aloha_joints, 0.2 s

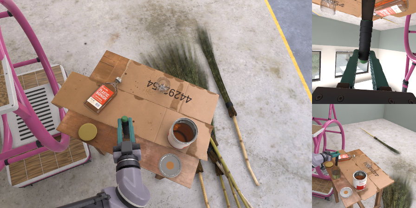R joints -18 91 65 68 -31 89 -136, 479 486 946, -91 25 -32, -27 -96 0, 24. Camera 694 437 1624, -32 24 -92, 39 92 10
[-0.312, 1.580, 1.138, 1.182, -0.534, 1.552, -2.371, 0.30]

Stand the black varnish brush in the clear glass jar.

[-0.310, 1.610, 1.142, 1.124, -0.547, 1.653, -2.438, 0.00]
